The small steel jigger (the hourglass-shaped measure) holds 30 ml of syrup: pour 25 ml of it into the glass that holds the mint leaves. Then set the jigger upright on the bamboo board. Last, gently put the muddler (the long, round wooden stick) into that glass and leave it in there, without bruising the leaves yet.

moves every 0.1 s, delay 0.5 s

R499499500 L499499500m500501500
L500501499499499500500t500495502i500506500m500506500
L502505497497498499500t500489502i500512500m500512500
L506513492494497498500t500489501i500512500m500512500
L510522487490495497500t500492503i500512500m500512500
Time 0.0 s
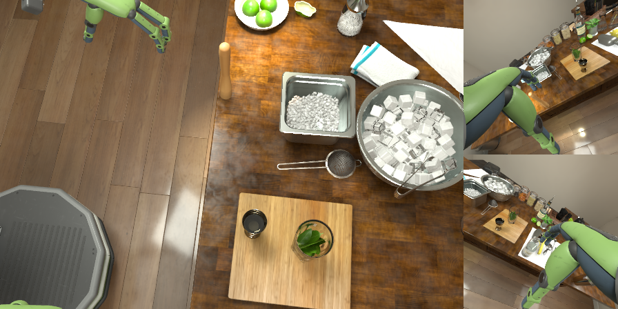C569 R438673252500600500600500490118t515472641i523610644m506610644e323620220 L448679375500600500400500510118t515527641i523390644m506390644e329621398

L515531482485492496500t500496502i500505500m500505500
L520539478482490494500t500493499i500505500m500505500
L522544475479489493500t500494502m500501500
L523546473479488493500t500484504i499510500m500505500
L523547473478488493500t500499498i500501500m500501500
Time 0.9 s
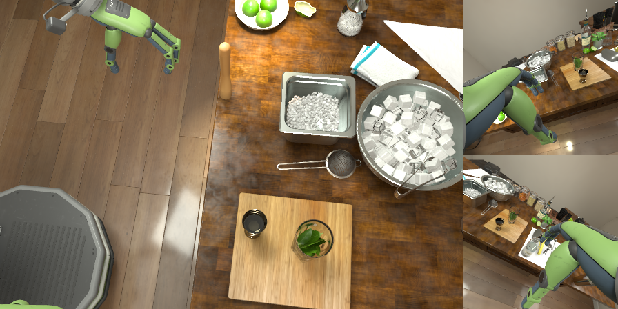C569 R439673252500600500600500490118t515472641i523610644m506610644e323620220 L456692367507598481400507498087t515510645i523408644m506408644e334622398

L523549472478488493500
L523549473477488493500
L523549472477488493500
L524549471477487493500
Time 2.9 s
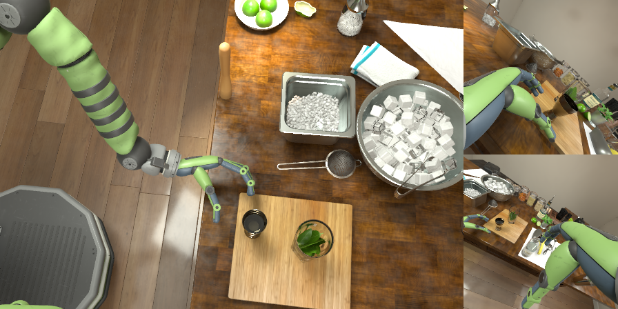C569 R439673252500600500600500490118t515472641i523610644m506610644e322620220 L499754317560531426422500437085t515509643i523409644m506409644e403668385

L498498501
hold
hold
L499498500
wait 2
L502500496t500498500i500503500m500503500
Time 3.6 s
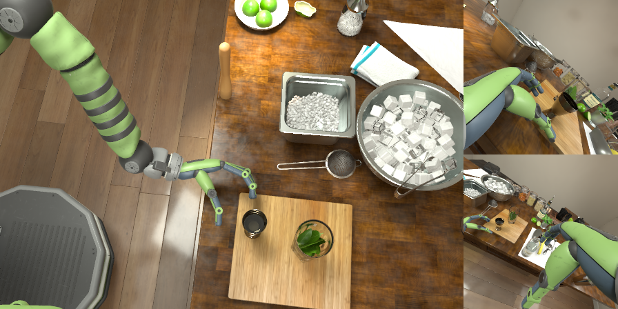C569 R439673252500600500600500490118t515472641i523610644m506610644e322620220 L500755316560531426422500437085t515509643i523409644m506409644e403668384

L506503492t500496501i500505500m500505500
L513507483i500505500m500505500
L520510476500499500500t500496501i500505500m500505500
L522511472t500496501i500505500m500505500
L522511473t500496500i500505500m500505500
L517509478t500496500i500505500m500505500
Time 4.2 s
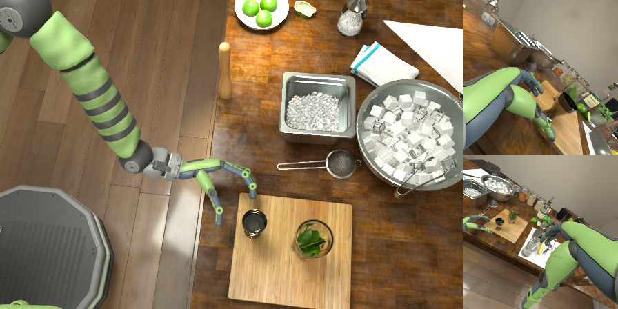C569 R438673252500600500600500490118t515472641i523610644m506610644e322620220 L500755315560531426422500437080t515507644i523412644m506412644e404669384

L513506484t500496501i500505500m500505500
L507503491t500495501i500505500m500505500
Lt500495501i500505500m500505500
L500500498i500505500m500505500
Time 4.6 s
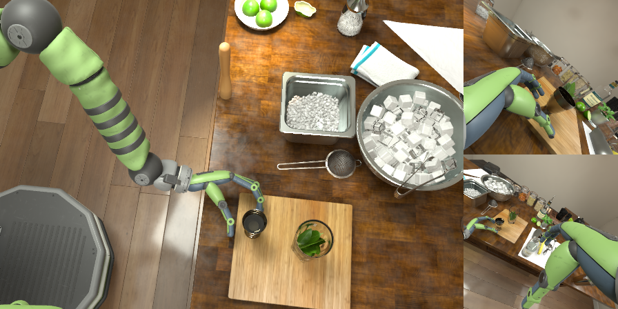C569 R439673252500600500600500490118t515472641i523610644m506610644e322620220 L507758307561531427423500436069t515502645i523418644m506418644e407675377

Lt500496500i500505500m500505500
Lt500496500i500505500m500505500
Lt499496500i500505500m500505500
L499499500t499495501i500505500m500505500
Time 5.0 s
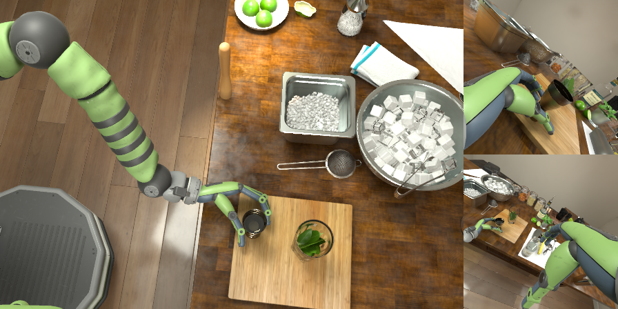C569 R439673252500600500600500490118t515472641i523610644m506610644e322620220 L510760303561531427423500436058t515497646i523424644m506424644e409678374

Lt500495500i500505500m500505500
Lt500495500i500505500m500505500
Lt500500499i500505500m500502500
Lt500502500i500505500m500500499
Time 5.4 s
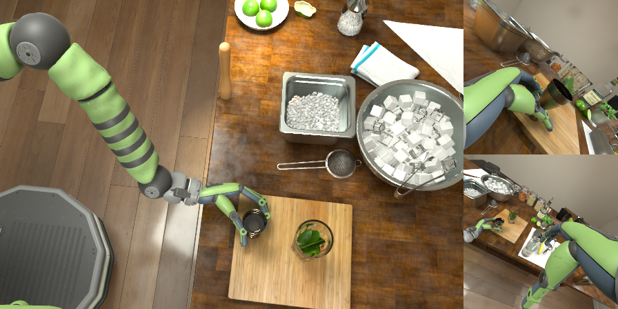C569 R438673252500600500600500490118t515472641i523610644m506610644e322620220 L511760303561531427423500436046t515492646i523431644m506431644e409678374

Li500505500
Li500505500
Li500505500
Li500506500
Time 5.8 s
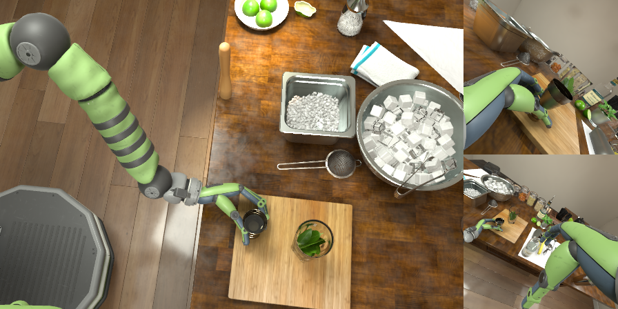C569 R438673252500600500600500490118t515472641i523610644m506610644e322620220 L511760303561531427423500436035t515486646i523437644m506435644e409678374

Li500501499
Lt500491501i499504497m500502499
Lt501482502i498508496m500505499
Lt501477501i498512495m500506498
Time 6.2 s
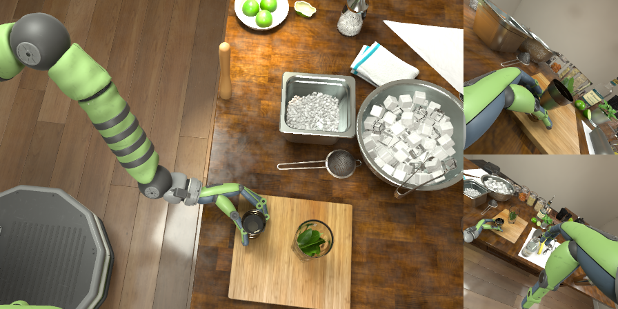C569 R439673252500600500600500490118t515472641i523610644m506610644e322620220 L511760303561531427423500436035t515489646i523444644m506435643e409678374

Li498513495m500507498
Lt501483500i497517494m500510497
Lt501482499i497519492m500511496
L499499500t501478499i496521490m500513495
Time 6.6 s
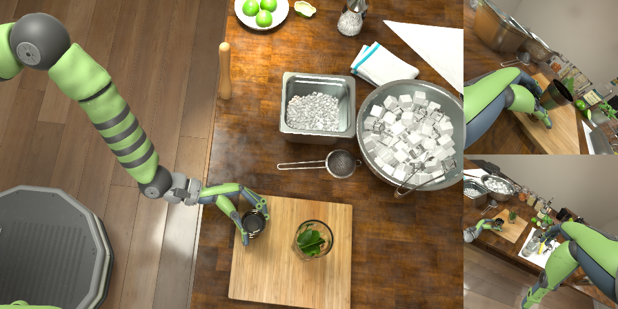C569 R438673252500600500600500490118t515472641i523610644m506610644e322620220 L511760303561531427423500436031t515486647i523446643m506435643e409678374

L499495500
L500490501t502480499i496518491m499511495
L501480502t503478498i497520490m499512495
L504469506t503481499i497518492m499510496
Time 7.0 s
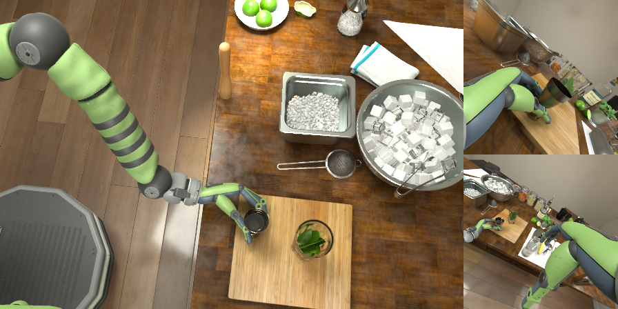C569 R438673252500600500600500490118t515472641i523610644m506610644e322620220 L511760303561531427423500436024t515479648i523445644m506435644e409678374

L510462514502500498500t502487500i497515494m500508497
L519460524505500497500t502485500i497515493m500509496
L528467533507501496500t502482500i497518492m500510496
L536475538508501495500t502479499i497519491m500511496
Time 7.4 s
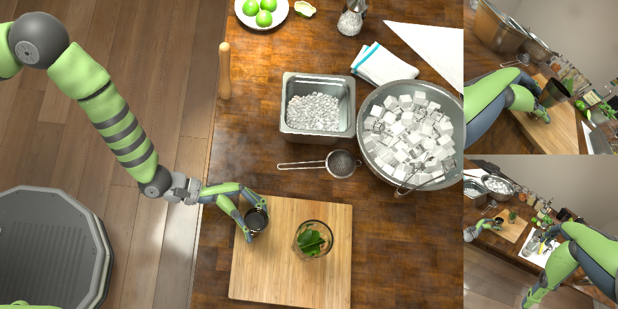C569 R439673252500600500600500490118t515472641i523610644m506610644e322620220 L511758303561531427423500436023t514479648i523446644m506436644e409677374

L544483534508500495500t502477499i497520490m500511495
L550487524507500495500
L554489508507500495500t502478499
L554490495507500495500
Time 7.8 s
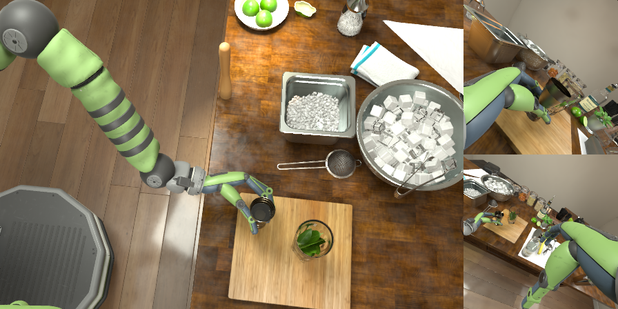C569 R438673252500600500600500490118t515472641i523610644m506610644e322620220 L515748307561532428423503436024t515480648i523446644m506436644e406671376

L549492486507500495500
L542493483506500495500
R498499500 L531494485505500496500
L521495489
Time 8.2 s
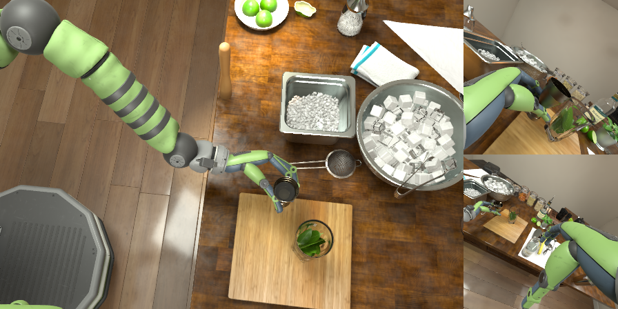C569 R439673252500600500600500490118t515472641i523610644m506610644e322620220 L529743317562535430423512438022t514478648i524446644m507436644e406672378

L511496493
Lt503479499i496519491m499512495
hold
hold
